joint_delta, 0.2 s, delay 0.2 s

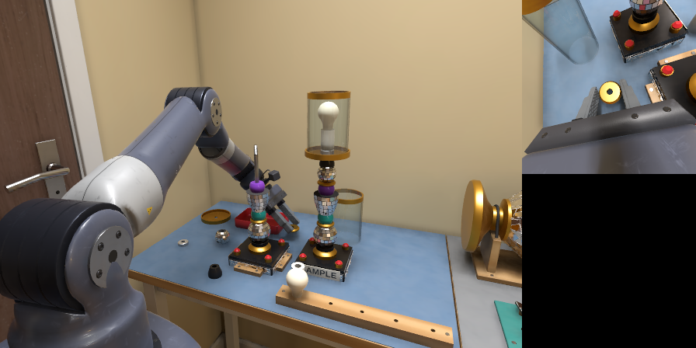R joints -13 76 43 -45 77 -60, 672 -17 39, 1 -71 -71, -100 -1 -1, 41. Torso joints 461. Base. Camera -122 -348 458, 84 45 -29, 46 -89 -4

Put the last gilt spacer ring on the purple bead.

R457342634504519486494 B500500500
